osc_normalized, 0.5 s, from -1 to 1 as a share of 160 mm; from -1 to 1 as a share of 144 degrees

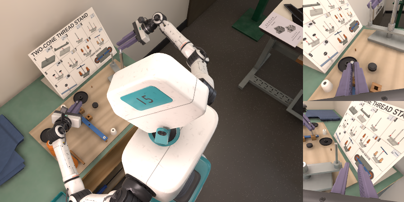R 592 -427 147, 56 63 -54, 75 -66 1, 24. L 579 -49 89, 33 -78 -53, -92 -39 0, 7. Base. Camera -78 318 1334, 25 -41 -88, -84 -54 1

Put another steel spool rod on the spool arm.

[0.000, 0.000, 0.000, 0.000, 0.000, 0.000, 0.63, 0.001, -0.002, 0.080, 0.000, 0.000, 0.000, 1.00, 0.000, 0.000, 0.000]
